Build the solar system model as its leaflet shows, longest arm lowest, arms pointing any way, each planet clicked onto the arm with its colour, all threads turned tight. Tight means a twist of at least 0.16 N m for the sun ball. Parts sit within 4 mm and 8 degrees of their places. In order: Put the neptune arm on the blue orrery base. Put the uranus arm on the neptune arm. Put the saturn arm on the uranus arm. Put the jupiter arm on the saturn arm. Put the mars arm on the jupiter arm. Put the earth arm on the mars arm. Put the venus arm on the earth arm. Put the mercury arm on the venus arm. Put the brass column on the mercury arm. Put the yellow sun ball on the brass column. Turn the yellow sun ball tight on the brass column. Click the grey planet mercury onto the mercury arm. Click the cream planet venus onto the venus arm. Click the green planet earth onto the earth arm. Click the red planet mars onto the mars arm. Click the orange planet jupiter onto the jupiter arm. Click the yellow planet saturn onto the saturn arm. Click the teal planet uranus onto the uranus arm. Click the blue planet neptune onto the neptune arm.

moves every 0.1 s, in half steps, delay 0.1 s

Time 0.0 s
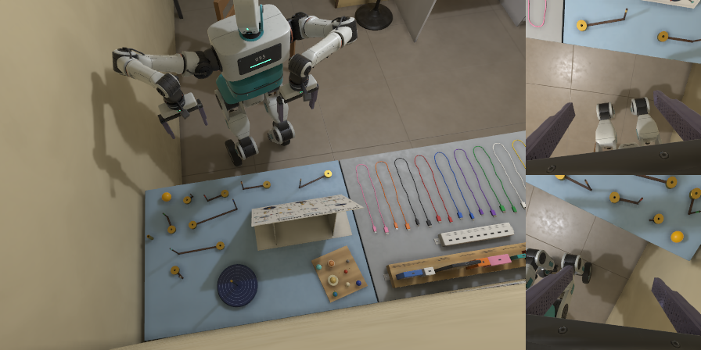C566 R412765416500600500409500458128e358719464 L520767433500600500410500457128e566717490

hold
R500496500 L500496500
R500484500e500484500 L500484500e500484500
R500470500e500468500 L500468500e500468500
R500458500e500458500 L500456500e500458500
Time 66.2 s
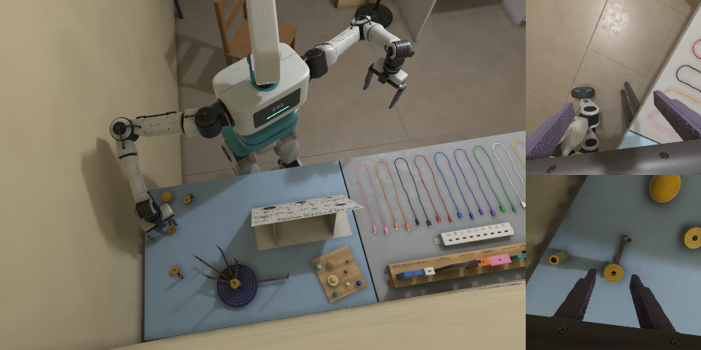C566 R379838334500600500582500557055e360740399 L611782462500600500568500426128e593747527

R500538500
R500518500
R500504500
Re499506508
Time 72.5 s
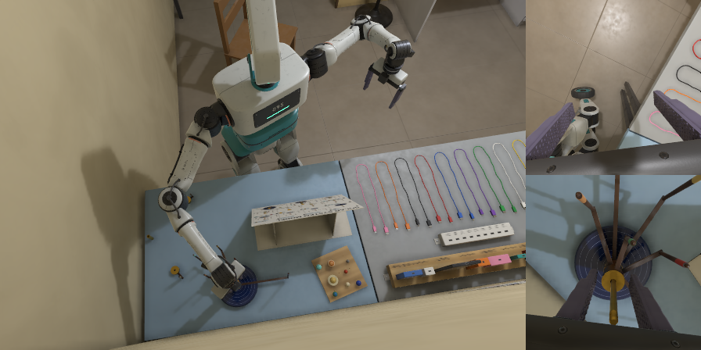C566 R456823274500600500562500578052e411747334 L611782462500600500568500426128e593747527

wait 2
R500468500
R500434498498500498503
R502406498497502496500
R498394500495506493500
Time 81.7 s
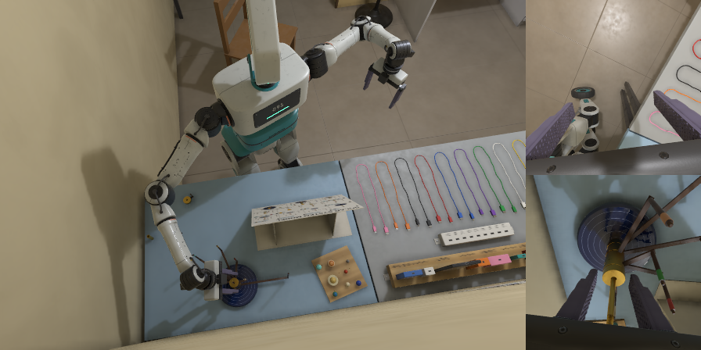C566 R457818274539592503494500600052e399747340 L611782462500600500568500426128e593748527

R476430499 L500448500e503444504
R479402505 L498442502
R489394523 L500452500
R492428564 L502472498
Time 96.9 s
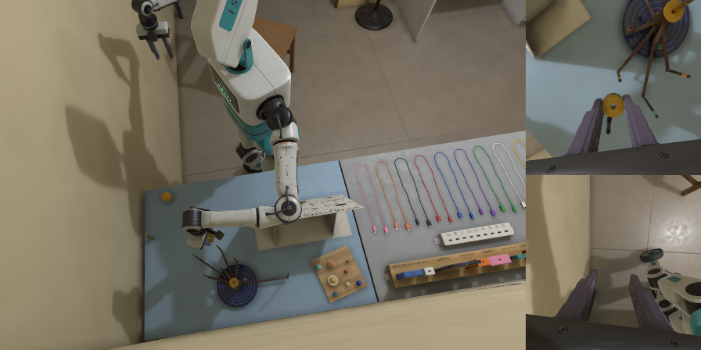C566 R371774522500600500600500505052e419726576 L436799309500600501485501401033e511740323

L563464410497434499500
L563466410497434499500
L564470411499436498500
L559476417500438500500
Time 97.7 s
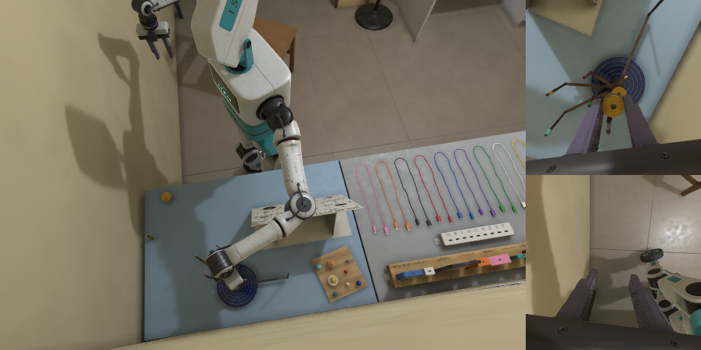C566 R371774522500600500600500505052e419726576 L458794279500600500566500425033e517737323

L498500501
L500500500500500500500
L499502498
L494506487
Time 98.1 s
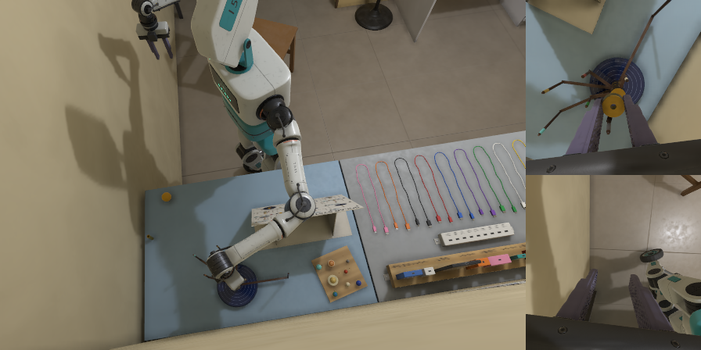C566 R371774522500600500600500505052e419726576 L458794278500600500567500426033e517737323

L489512476
L490514478
L494514487
L498514497
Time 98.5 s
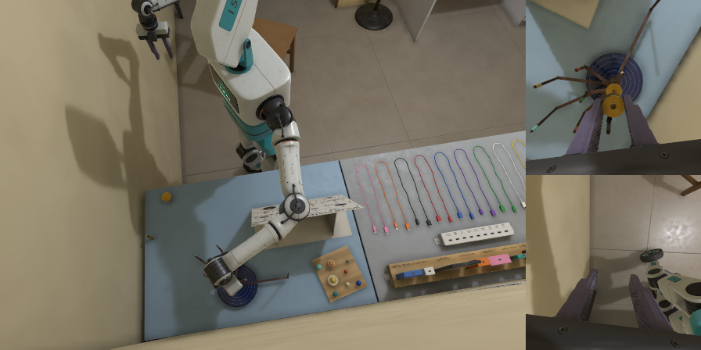C566 R371774522500600500600500505052e419726576 L456797274500600501567500426033e512738323

L500512500
L500508500
hold
hold
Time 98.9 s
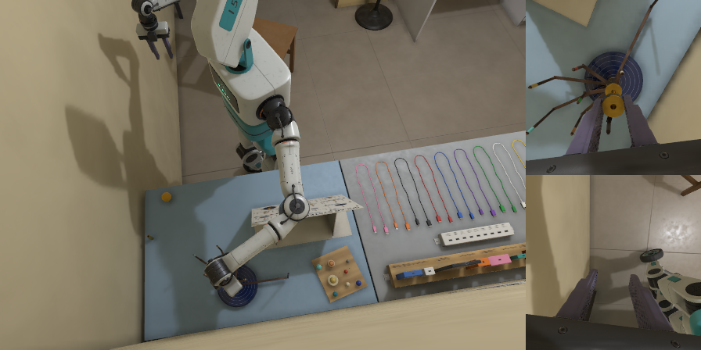C566 R371774522500600500600500505052e419726576 L456799274500600500567500426033e512739323

hold
L500526500
L500552500
L498562501
L500560500
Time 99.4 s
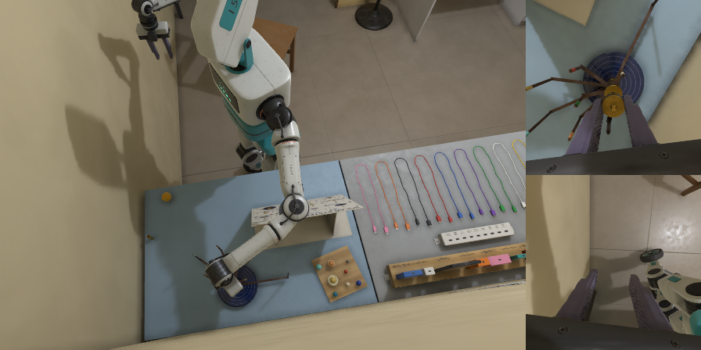C566 R371774522500600500600500505052e419726576 L456807274501600500567500426033e512741323

L500546500
L500530500498500501519
L500514500
L500502500500500500500
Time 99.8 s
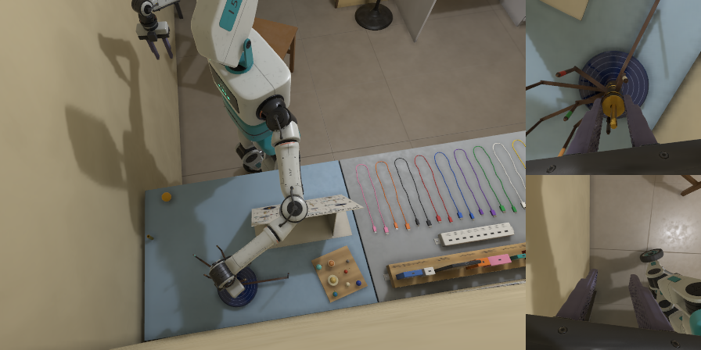C566 R371774522500600500600500505052e419726576 L456816274500600500567500426033e513744323

hold
hold
hold
L500468500
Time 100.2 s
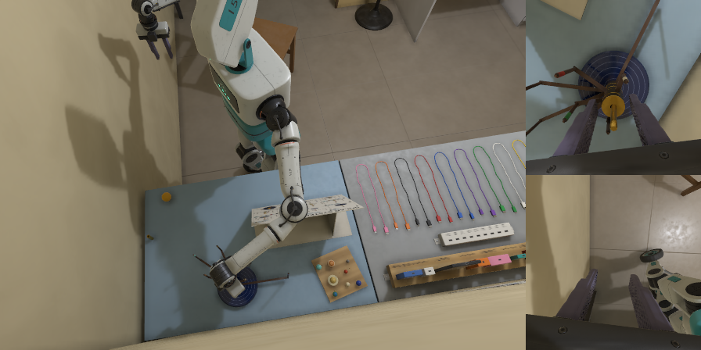C566 R371774522500600500600500505052e419726576 L456816274500600500567500426052e512744323

L500432500498502501482
L499404498496502505500
L493392500494504509500
L468404513490506511500
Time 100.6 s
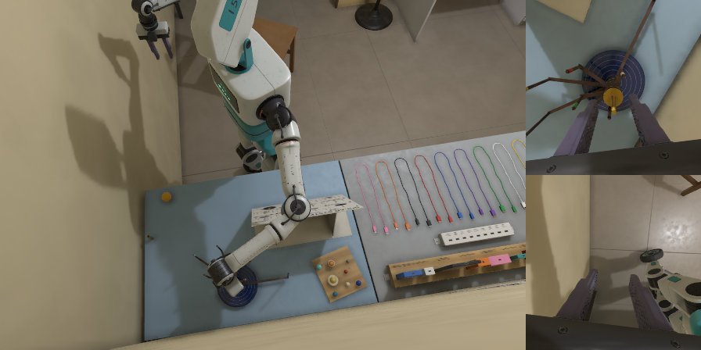C566 R371774522500600500600500505052e419726576 L455800274497600498566500425034e516738323

L442432528489506512500
L418480538489506512500e486496497
L401522546491506513500e475508497
L397542551493504512500
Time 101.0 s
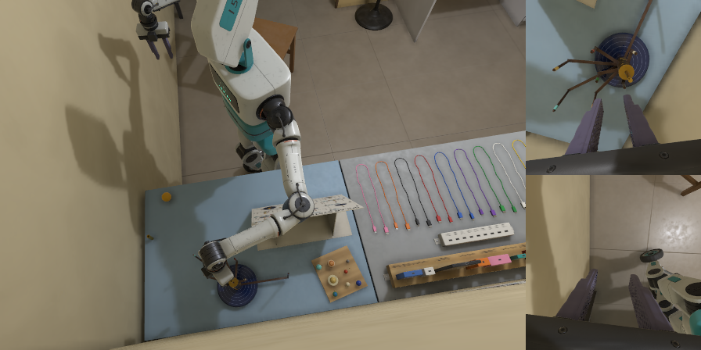C566 R371774522500600500600500505052e419726576 L441789280488599489562499422034e513737323

L397544551493504512500
L397542551493506512500
L397542551493506512500
L396542550491504513500
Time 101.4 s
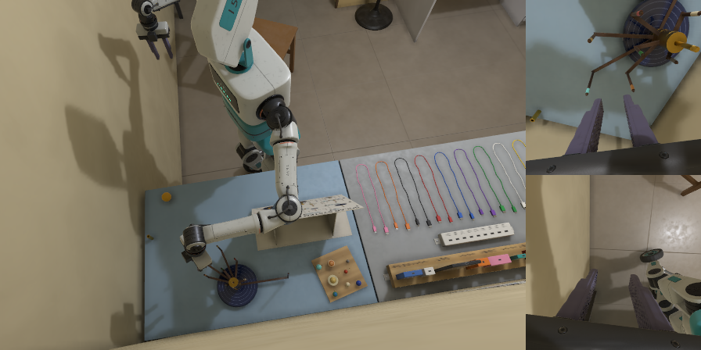C566 R371774522500600500600500505052e419726576 L418799292479597485560500420034e502743323

L397542551491504513500
L399542550493506512500
L399542550492506510500
L397542551491504513500
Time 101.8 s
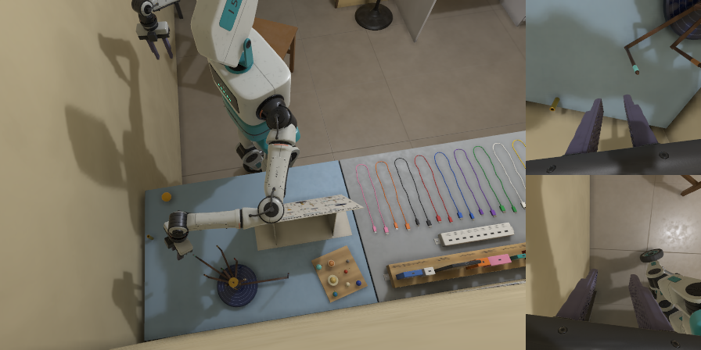C566 R371774522500600500600500505052e419726576 L395808303471594480557500417034e487750326

L396540550491504513500
L398540548491506513500
L399542550491506513500
L401542549491504513500
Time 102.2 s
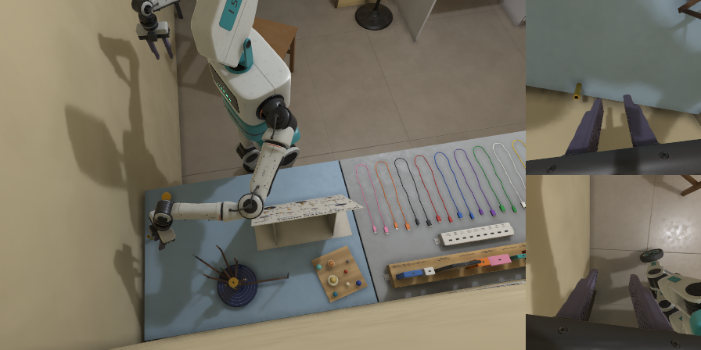C566 R371774522500600500600500505052e419726576 L372818315462589476553500415034e471756334

L406544546491504513500
L437548531493504512500
L470550512495504508500
L491532501
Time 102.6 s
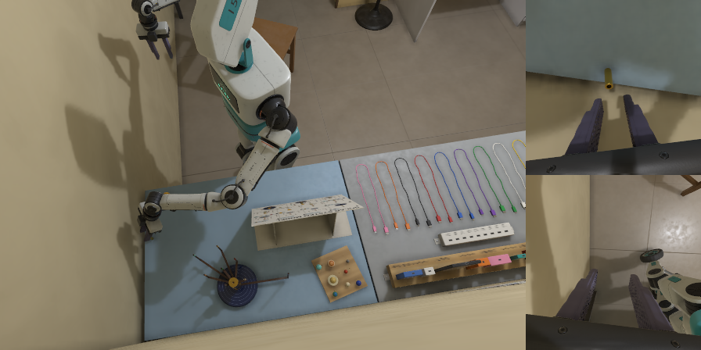C566 R371774522500600500600500505052e419726576 L355828324454585473551500414034e460761344

L499510498499500503500
hold
hold
hold
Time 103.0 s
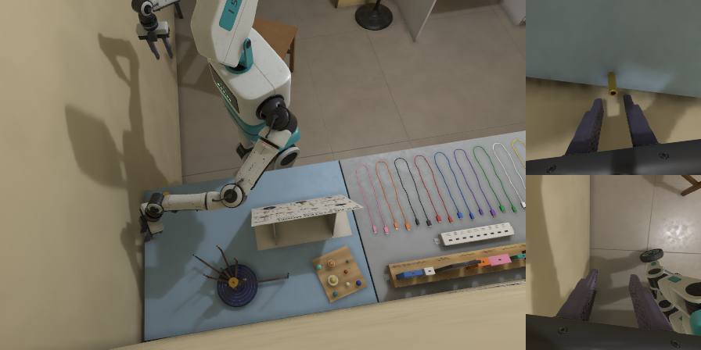C566 R371774522500600500600500505052e419726576 L355831324453584473550500414034e461762344

L500500500
L500514500
L501542497
L501554497
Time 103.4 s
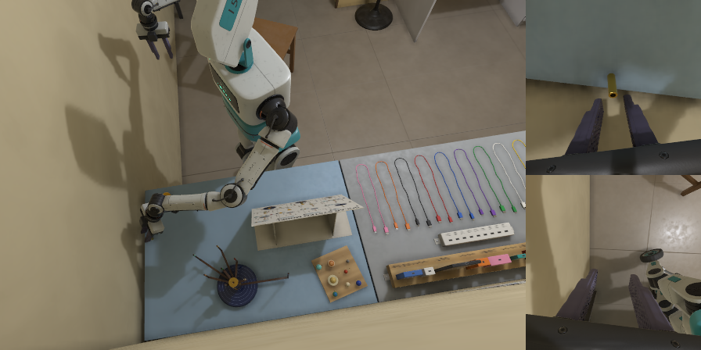C566 R371774522500600500600500505052e419726576 L355835323453584473550500414034e460763345

L500544500
L500528500
L502512499
hold
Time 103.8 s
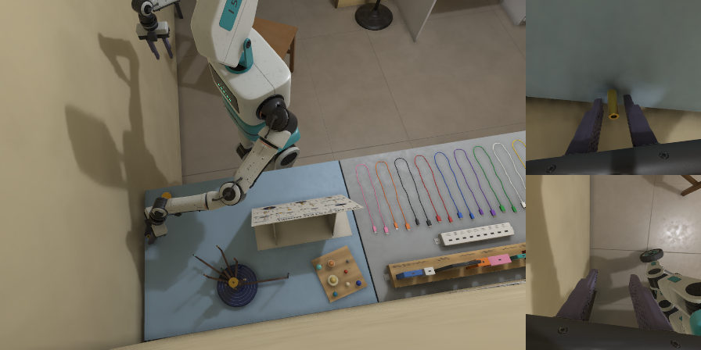C566 R371774522500600500600500505052e419726576 L355842323453584473550500414034e459766348

hold
L500500500500500500466
hold
hold
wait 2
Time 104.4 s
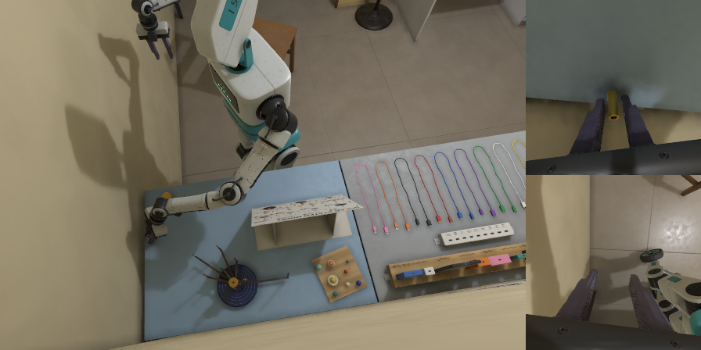C566 R371774522500600500600500505052e419726576 L355842323453584473550500414014e459766348

hold
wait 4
L500466500
L503432498500498500500
L523412488500494500500
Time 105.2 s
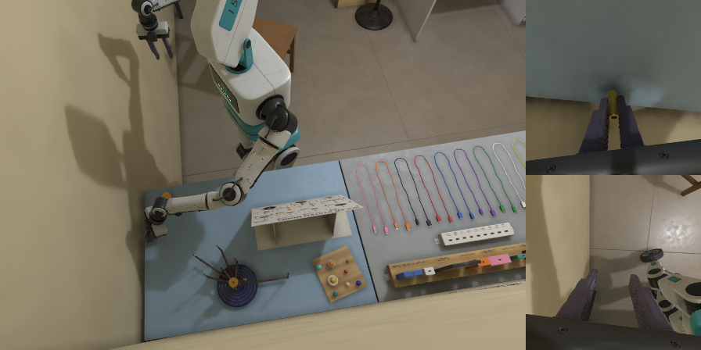C566 R371774522500600500600500505052e419726576 L355837323453584472551500414014e461763345

L545410478500492500500
L571422462500490500500e567464441
L591440454502490499500
L600448448502490499500
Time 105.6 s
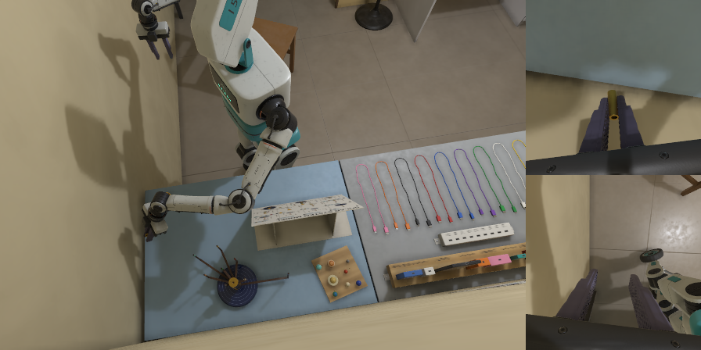C566 R371774522500600500600500505052e419726576 L367819317454583469556500417014e475756332

L600448448502490499500
L601448450501490497500
L601448450501490497500
L600448448502490499500
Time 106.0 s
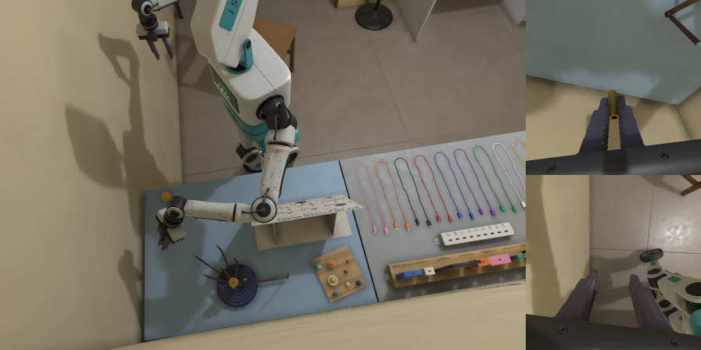C566 R371774522500600500600500505052e419726576 L389807306457584466562500422014e496750325

L601448447502490499500
L603448449500490500500
L601448450500490500500
L600448448501490497500
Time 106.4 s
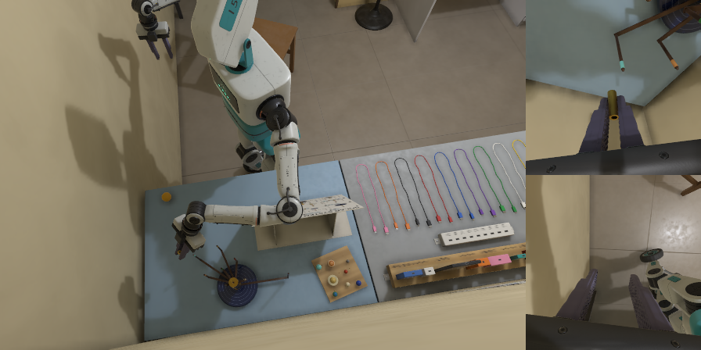C566 R371774522500600500600500505052e419726576 L411795294459583463568500426014e516742324

L600446448501490497500
L599446451500490500500
L599446451500490500500
L600448448502490499500
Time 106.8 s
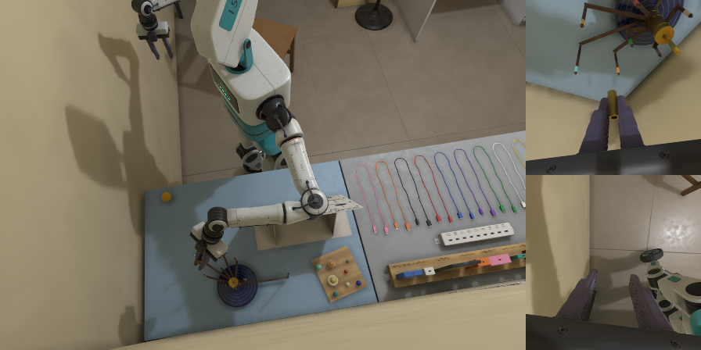C566 R371774522500600500600500505052e419726576 L434783283462584460573500432014e534734327

L596460450502490499500
L577508460500488500500
L555560472499488498500
L528576484499490498500
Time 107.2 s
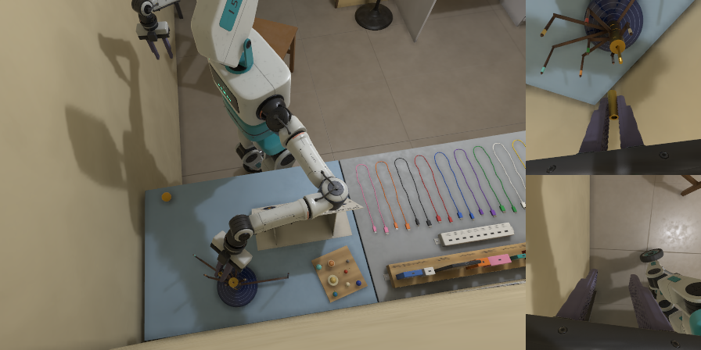C566 R371774522500600500600500505052e419726576 L452780274466584457579500438014e544728333

L508564495500494500500
L501536502
L501512502500498500500
hold
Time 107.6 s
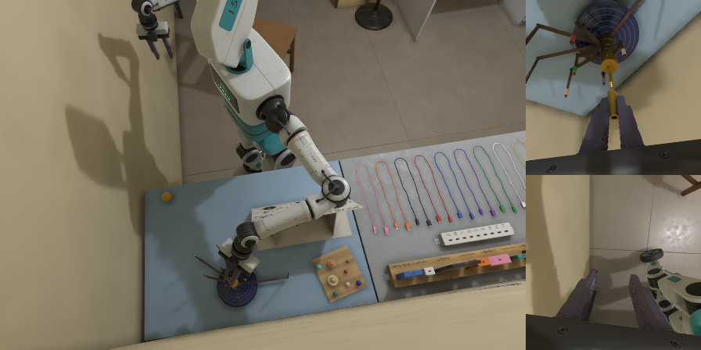C566 R371774522500600500600500505052e419726576 L455792272468584456581500441014e545729333

hold
L497506499
L497514499
L499518498
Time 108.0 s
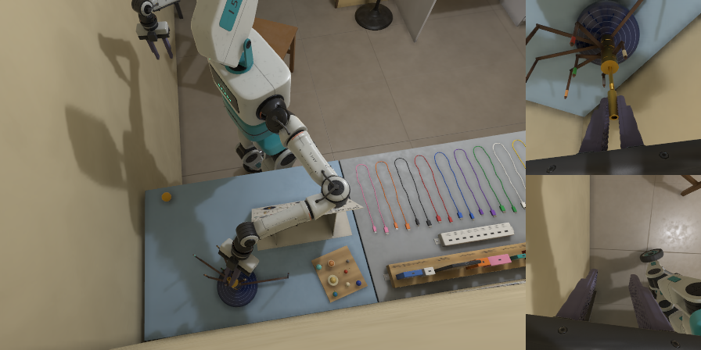C566 R371774522500600500600500505052e419726576 L454793272468584456581500441014e544729333

L500516500
hold
L500502500
L500500500
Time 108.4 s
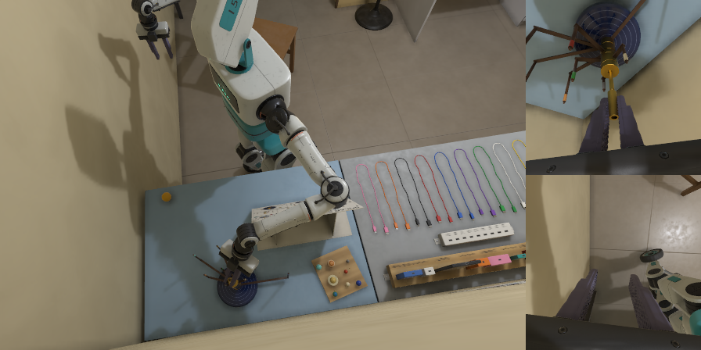C566 R371774522500600500600500505052e419726576 L455795272468584456581500441014e544729332

hold
L500504500
L500522500
L500542500
L498548501
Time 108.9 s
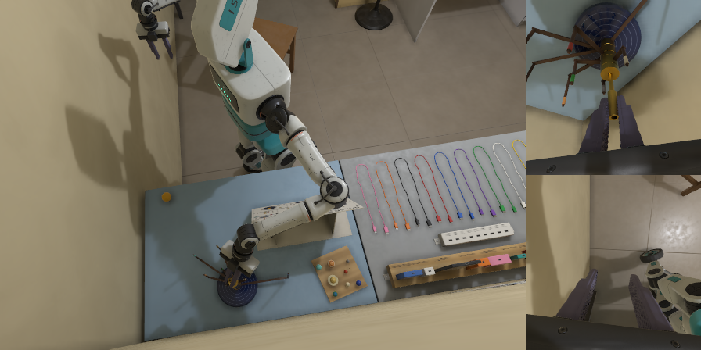C566 R371774522500600500600500505052e419726576 L455800272468584456581500441014e543730332

L500544500
L500534500
L500524500498500501517
L500512500
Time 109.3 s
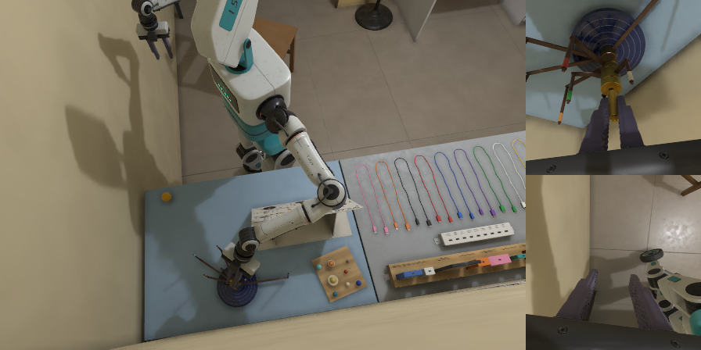C566 R371774522500600500600500505052e419726576 L454808272468584456581500441014e542731331

hold
hold
hold
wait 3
L500470500502500499531
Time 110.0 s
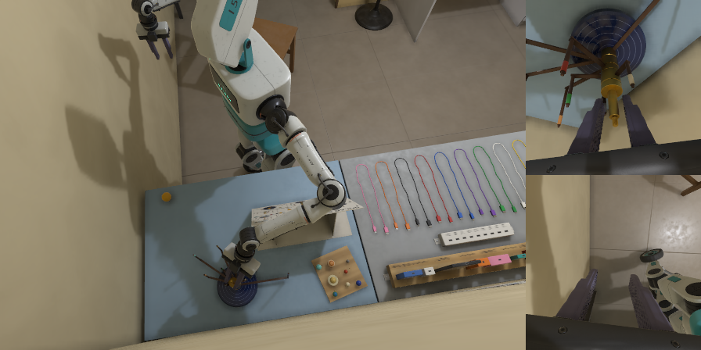C566 R371774522500600500600500505052e419726576 L454809272468584456581500441031e542731331

L498438504
L484426520507498496500
L468436539512496492500
L445474563512494492500
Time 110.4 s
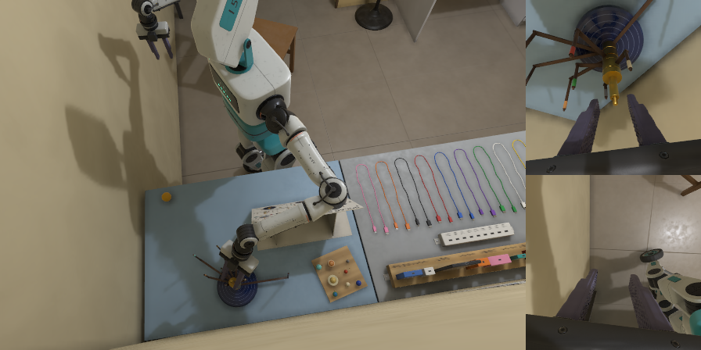C566 R371773522500600500600500505052e419726576 L452796275470586458582500442062e541731331

L430510580509494492500e436528470
L423524587509496492500
L423524587510496494500
L424528589512496492500
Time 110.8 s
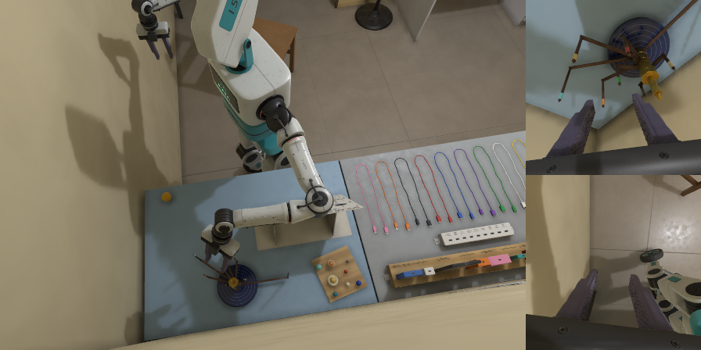C566 R371774522500600500600500505052e419726576 L437797293477590464584500445062e525738325

L423526587512496492500
L423526587510496494500
L424526589511496495500
L424526589511496495500
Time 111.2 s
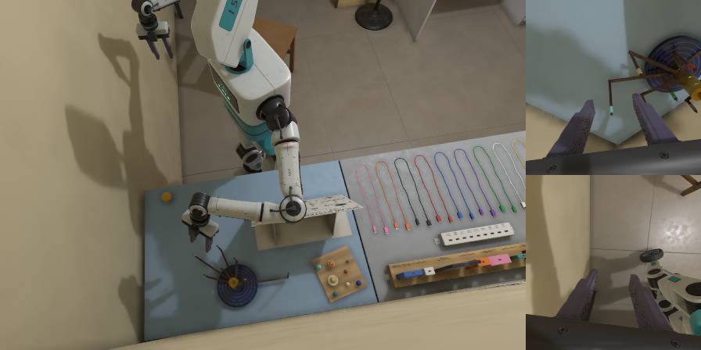C566 R371774522500600500600500505052e419726576 L420803313483594471586500448062e503746323

L425526586510494494500
L423526587510496494500
L424524589511496495500
L424524589511496495500
